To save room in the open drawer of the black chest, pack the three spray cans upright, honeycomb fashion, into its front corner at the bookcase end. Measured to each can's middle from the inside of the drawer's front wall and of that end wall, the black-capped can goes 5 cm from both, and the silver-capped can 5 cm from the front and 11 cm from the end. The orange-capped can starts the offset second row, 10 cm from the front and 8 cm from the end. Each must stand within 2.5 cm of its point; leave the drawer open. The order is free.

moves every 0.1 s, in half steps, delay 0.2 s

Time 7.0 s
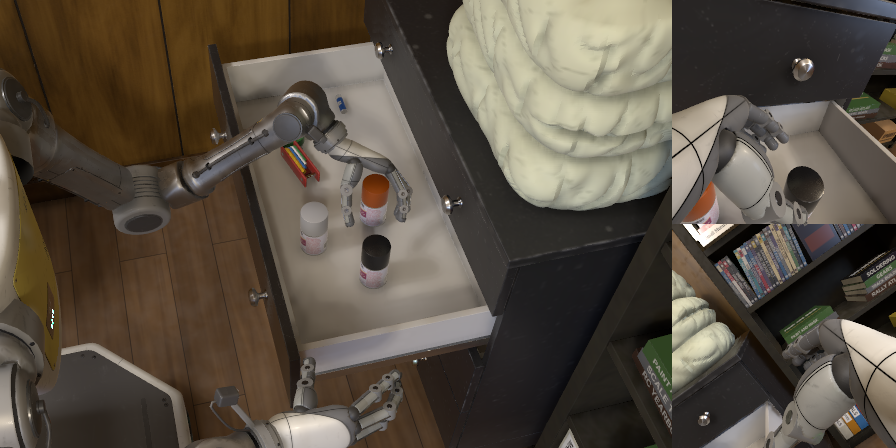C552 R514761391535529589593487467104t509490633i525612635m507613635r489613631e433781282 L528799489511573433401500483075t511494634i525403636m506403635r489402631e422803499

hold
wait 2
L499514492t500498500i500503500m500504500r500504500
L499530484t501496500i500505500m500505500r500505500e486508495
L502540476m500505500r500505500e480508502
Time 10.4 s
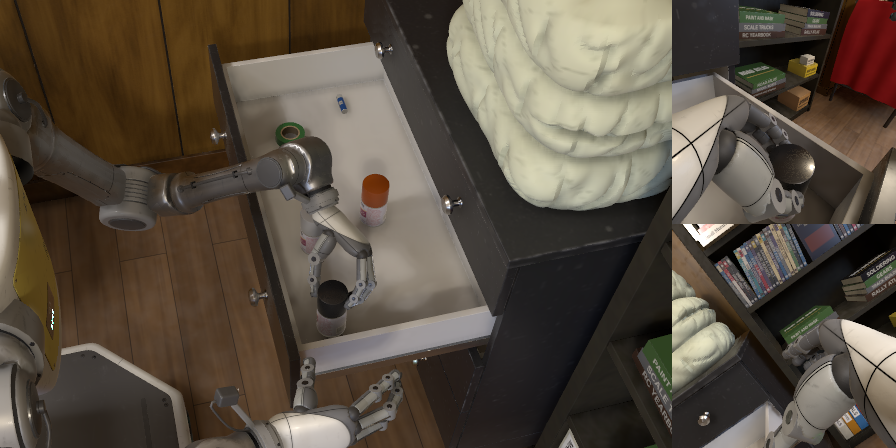C552 R514761391535529589594487467104t509490633i525612635m507613635r489613631e433781282 L509806450477573436406500534044t513481634i525421635m506420635r489427631e417804500

Lt501479496
L498498500t501479496
Lt501479496
Lt501479496
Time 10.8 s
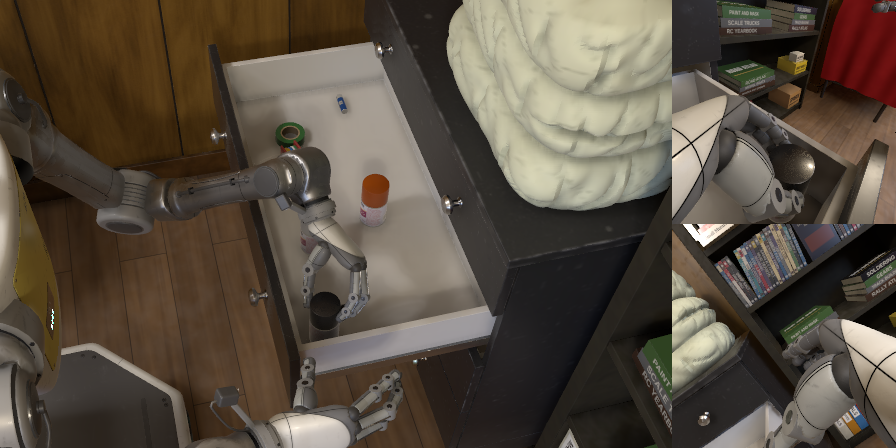C552 R514761391535529589594487467104t509490633i525612635m507613635r489613631e433781282 L507808446475573437407500538044t513481634i525421635m506420635r489427631e416805499

L500498500500502500500t501479496
L498502500t501479496
L496510496t501479496
L496516494t501479496
L496518494t501479496e493506485
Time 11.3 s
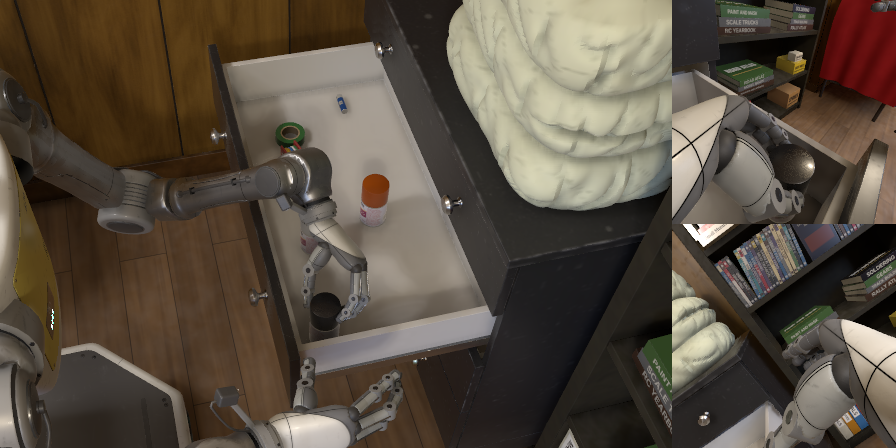C552 R514761391535529589593487467104t509490633i525612635m507613635r489613631e433781282 L507808446474573437408500539044t513481634i525421635m506420635r489427631e417805499

L496514498t501479496
L498508500t501479496
L500504502t501479496
Lt501479496
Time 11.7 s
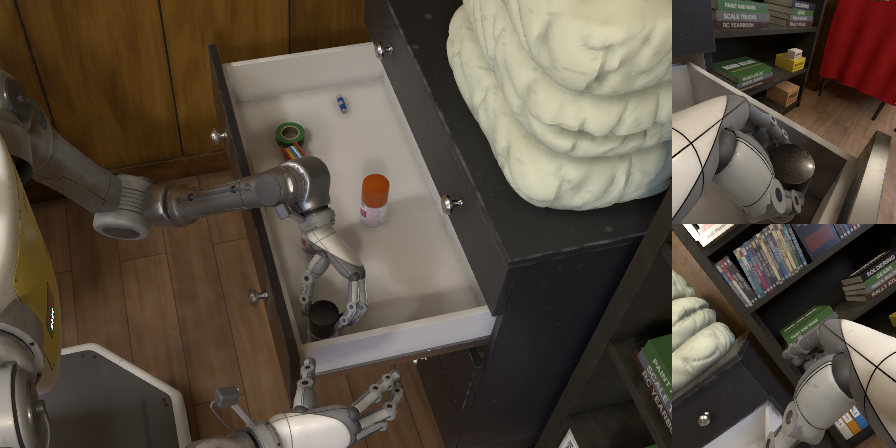C552 R514761391535529589593487467104t509490633i525612635m507613635r489613631e433781282 L506812445474573437408500539044t513481634i525421635m506420635r489427631e415806497

Lt501479496
Lt501479496
Lt501479496
L498500500t500489498i499506499m500504499
Lt500499500i500501500m500501500
Lt500501500i500499500m500499500r500499500
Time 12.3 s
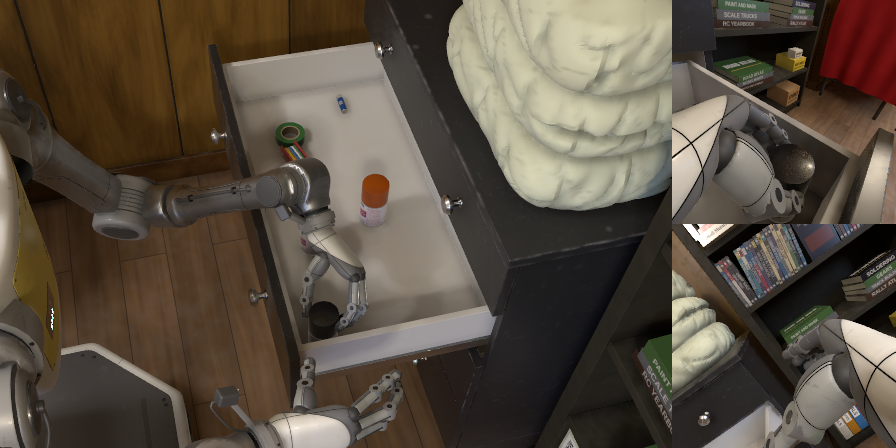C552 R514761391535529589594487467104t509490633i525612635m507613635r489613631e433781282 L506813445474573437408500538044t513481634i525421635m506420635r489427631e415806497

hold
Lt500501500i500499500m500499500r500498500
Li500499500m500499500r500498500
Lt499504500i500495500m500495500r500494500
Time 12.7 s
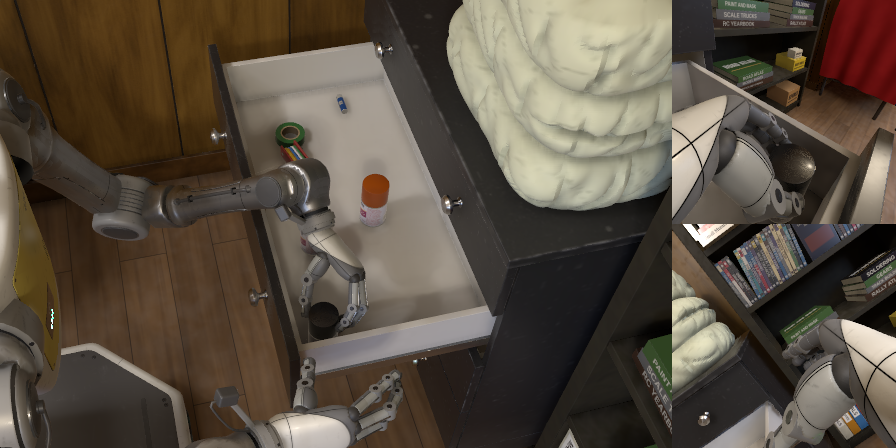C552 R514761391535529589593487467104t509490633i525612635m507613635r489613631e433781282 L506813445474573437408500538048t513483634i525419635m506418635r489426631e415806497

Lt499507500i500491500m500492500r500488500
L500492504t499509500i500489500m500489500r500485500
L501480508t499509500i500489500m500489500r500483500
L505464518500496500500
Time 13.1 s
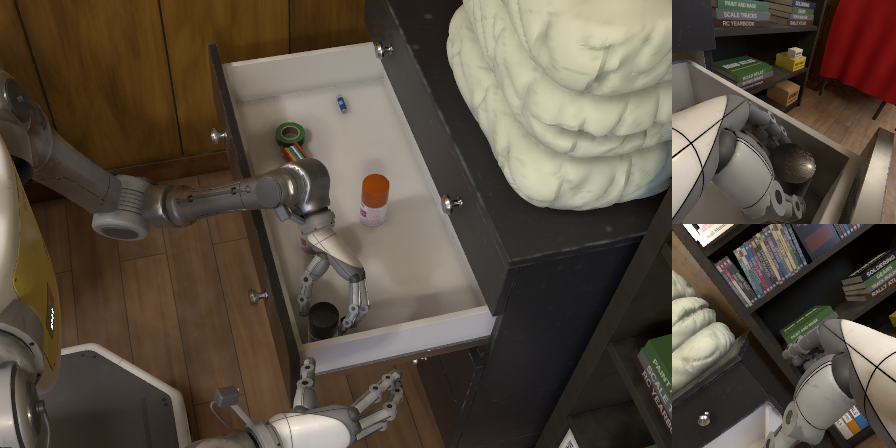C552 R514761391535529589594487467104t509490633i525612635m507613635r489613631e433781282 L506813445474573437408500538059t512488634i525412636m507412635r489417631e415806497

L509448533500490500500
L512446555500482500500
L516454578500474500500
L519468592500468500500
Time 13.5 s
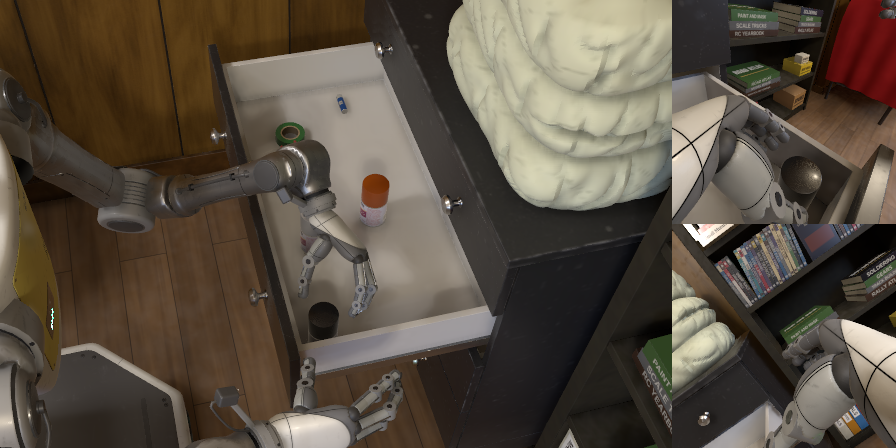C552 R514761391535529589594487467104t509490633i525612635m507613635r489613631e433781282 L508804450477573436406500533076t511495634i525403636m507403635r489403631e417805500

L518484598500466500500e482500519
L518494600500466500500e481502512
L518496598500464500500
L516498596502464500500
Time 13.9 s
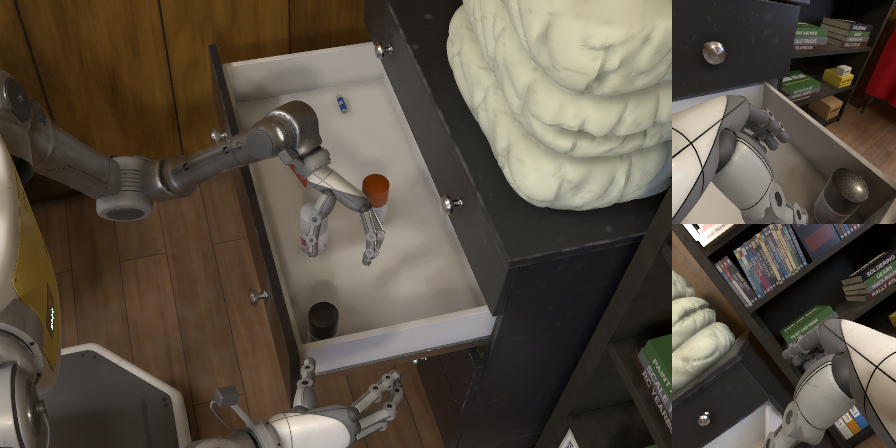C552 R514761391535529589594487467104t509490633i525612635m507613635r489613631e433781282 L513799471493573433400500510076t511495634i525403636m507403635r489403631e414803505

L516498596502464500500
L518498594502462500500
L518498596502462500500
L518498598502464498500
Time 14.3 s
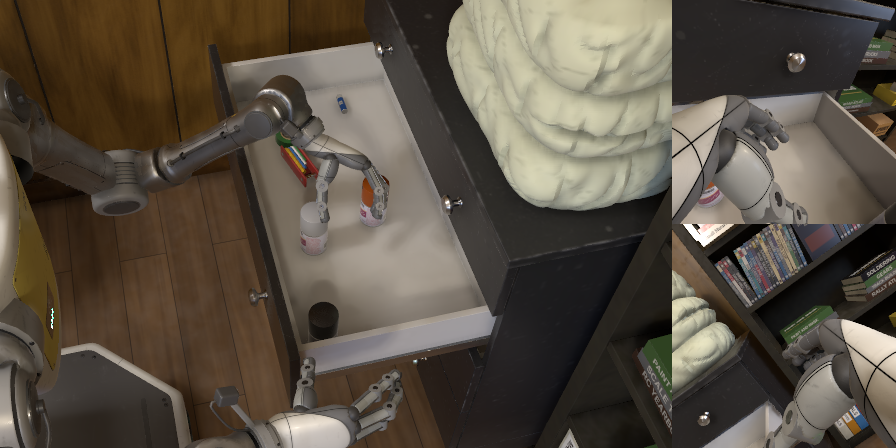C552 R514761391535529589594487467104t509490633i525612635m507613635r489613631e433781282 L518798492512574434402499482076t511495634i525403636m507403635r489403631e411803509

L518498598502466498500
L519502586500470500500
L516506572500476500500
L512512551502482500500
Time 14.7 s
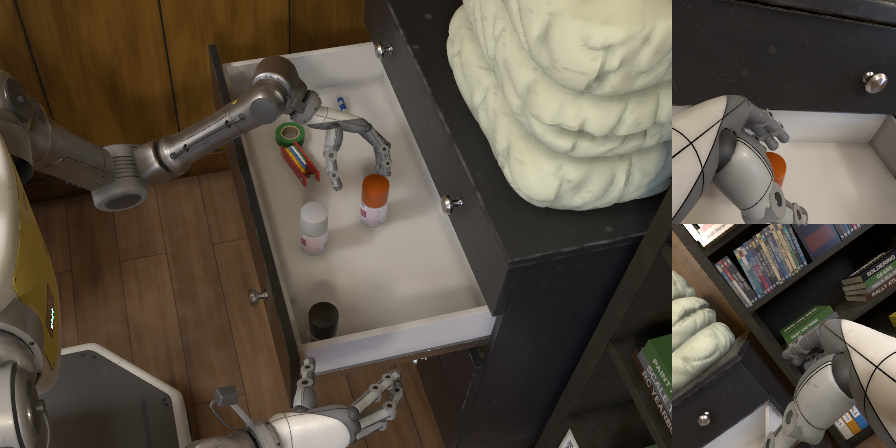C552 R514761391535529589593487467104t509490633i525612635m507613635r489613631e433781282 L523798514529574439410500457076t511495634i525403636m507403635r489403631e410802511

L508516527502488500500
L503514508
hold
L500500500
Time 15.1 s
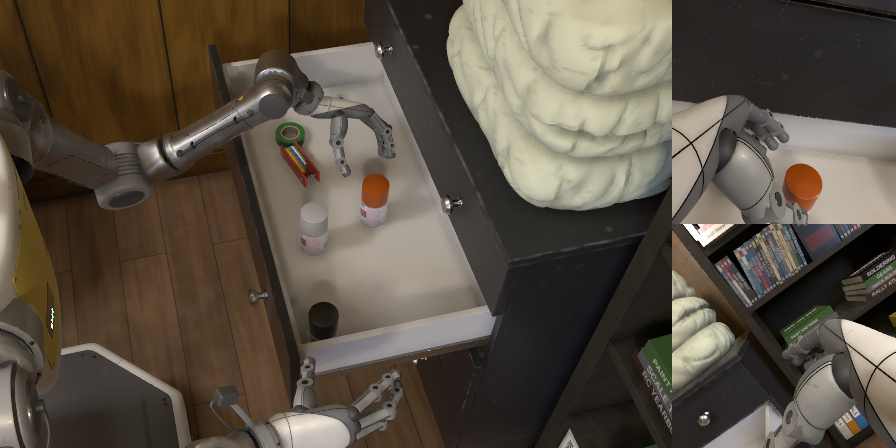C552 R514761391535529589593487467104t509490633i525612635m507613635r489613631e433781282 L526801523535574443415500447076t511495634i525403636m507403635r489403631e411801512

hold
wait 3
L500498498500498500500
hold
hold
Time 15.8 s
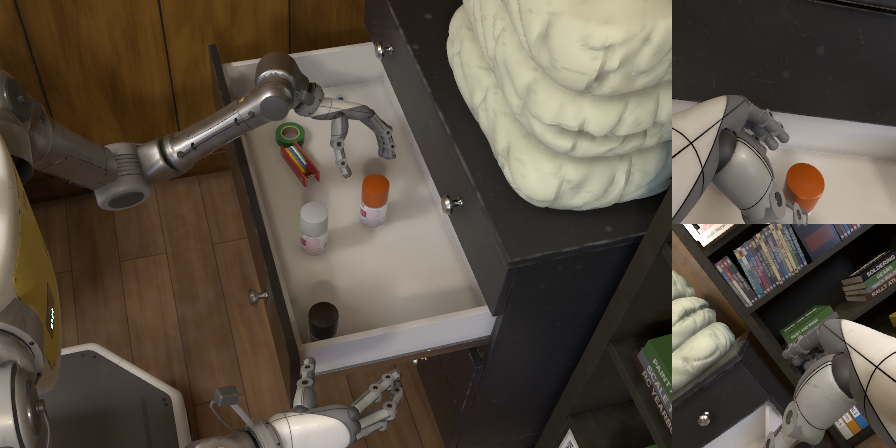C552 R514761391535529589593487467104t509490633i525612635m507613635r489613631e433781282 L526801524536574444416500446076t511495634i525403636m507403635r489403631e411802511

hold
L502510494t501497500i499503500m500503500r500503500
L507524487t501495500i499505500m500505500r500505500
L509536483m500505500e504512474
L510540481t501495500i500505500m500505500r500505500
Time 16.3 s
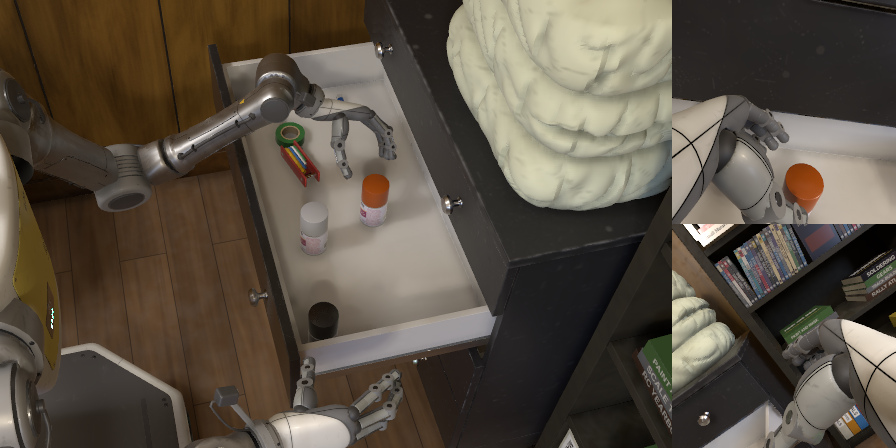C552 R514761391535529589593487467104t509490633i525612635m507613635r489613631e433781282 L527802523536574444416500446075t511495634i525404636m507403635r489403631e411802510

L509534483t501496500i500505500m500505500r500505500
L507526487t501496500i500505500m500505500r500505500
L503516490t501496500i500505500m500505500r500505500
L500508496t501496500i500505500m500505500r500505500
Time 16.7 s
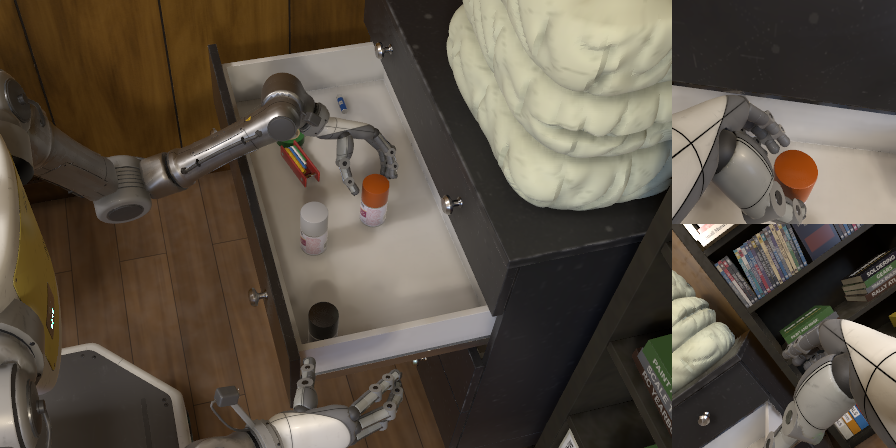C552 R514761391535529589594487467104t509490633i525612635m507613635r489613631e433781282 L529810519536574444416500446062t512489634i525410636m506410635r489410631e412804506

L500502498t501496500i500505500m500505500r500505500
Lt501496500i500505500m500505500r500505500
Lt501496500i500505500m500505500r500505500
Lt501496500i500505500m500502500r500505500
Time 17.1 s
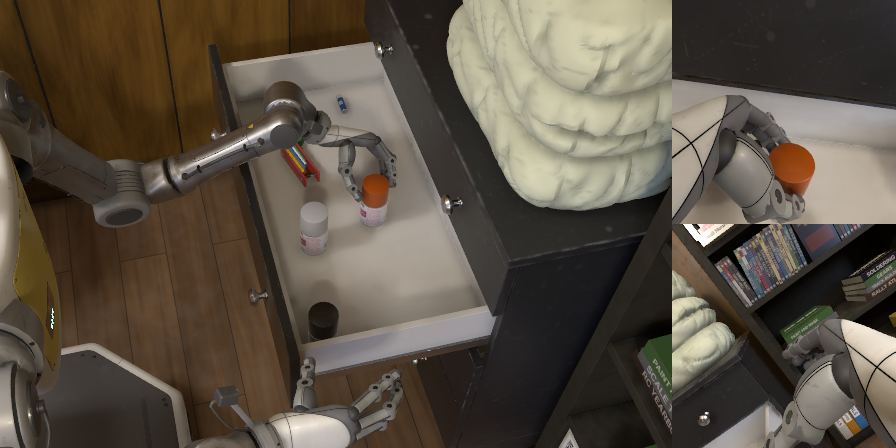C552 R514761391535529589593487467104t509490633i525612635m507613635r489613631e433781282 L530813518536574444416500446051t513484634i524416636m506416635r489416631e412805504

Lt500497500i500502500r500505500
Lt501489499i500505499m500503499
Lt501481497i499509498m500505498
L500496500t501479496i499510498m500506498
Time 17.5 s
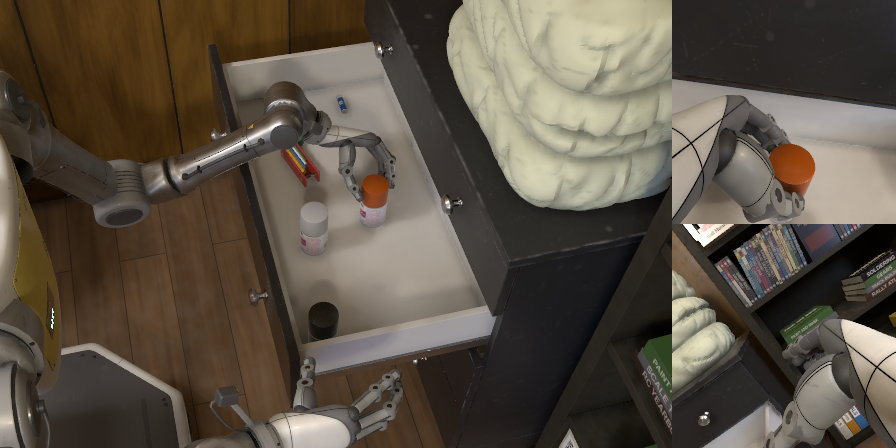C552 R514761391535529589593487467104t509490633i525612635m507613635r489613631e433781282 L530813518536574444416500446047t513483634i525420636m506419636r489422631e412805504

L498486498t502479496i499513497m500508498r500501500
L498474496t501480496r500502500
L497464488500506498500t501480496
L496458476500512500500t501479496
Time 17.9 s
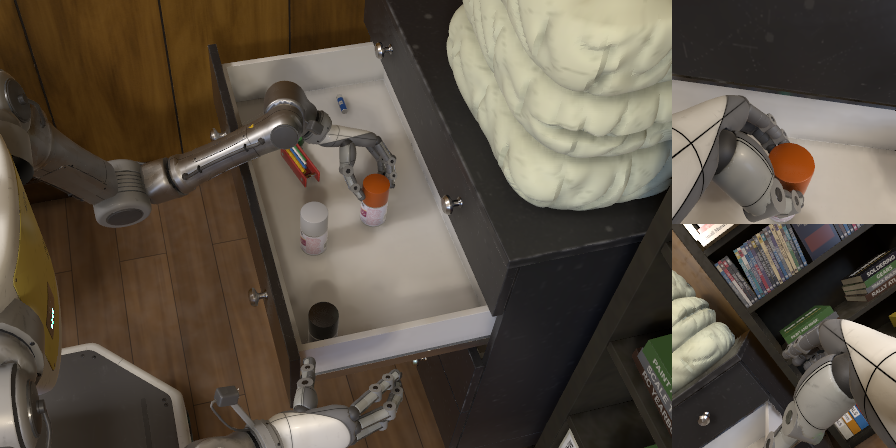C552 R514761391535529589594487467104t509490633i525612635m507613635r489613631e433781282 L530812517536574444416500446045t513480634i525420636m506419635r489424631e412805504

L493468457500516500500t501479496i499512498
L491482439500520500500t501479496
L490494423500526500500t501479496
L489498411498532500500t501479496
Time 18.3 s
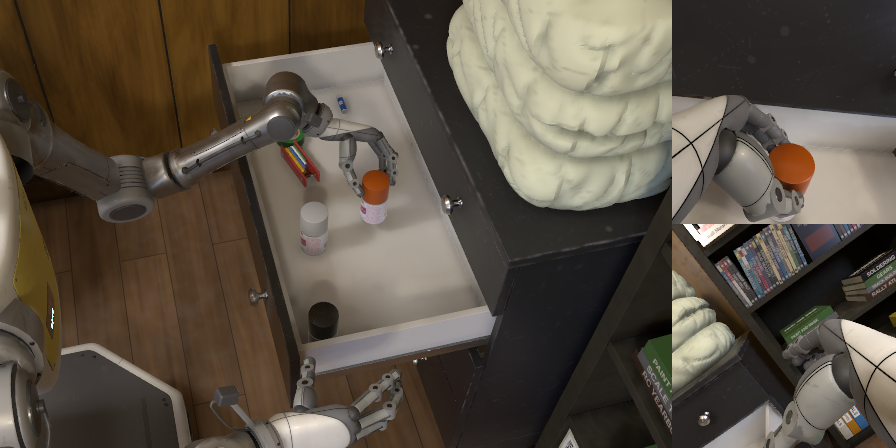C552 R514761391535529589593487467104t509490633i525612635m507613635r489613631e433781282 L529805512532575441412500452045t513481634i525420635m507419635r489426631e413804506

L488500407498534500500t501479496
L487500409500534500500t501479496
L490500407500534500500t501479496
L490500405498534500500t501479496
